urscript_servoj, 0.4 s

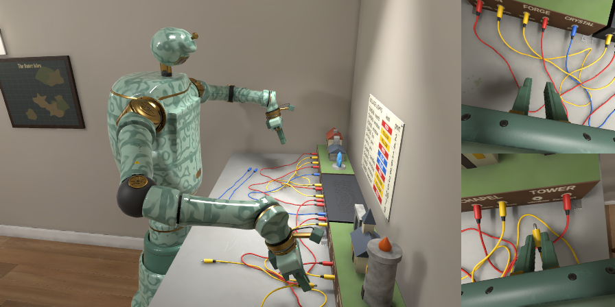R joints 53 65 -57 83 87 -64 27, 554 -456 71, 42 6 -90, 12 -99 -1, 11. L joints 64 69 -62 120 93 -95 77, 468 328 168, 34 -1 -94, -2 -100 0, 21. Torso joints 337. Base. Camera 518 -1057 641, -20 91 -36, 98 20 -5
servoj([0.9209, 1.1294, -1.0028, 1.4549, 1.5215, -1.1167, 0.4691]) # right
rq_move(229) # right
servoj([1.1210, 1.2083, -1.0850, 2.1005, 1.6224, -1.6601, 1.3412]) # left
rq_move(206) # left
set_torso([0.337])
set_base([0.000, 0.000, 0.0000])

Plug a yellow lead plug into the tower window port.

servoj([0.9610, 0.9713, -1.0136, 1.2536, 1.4162, -1.1148, 0.5558]) # right
rq_move(255) # right
servoj([1.1204, 1.2095, -1.0846, 2.1011, 1.6223, -1.6583, 1.3402]) # left
set_base([0.000, 0.000, 0.0001])
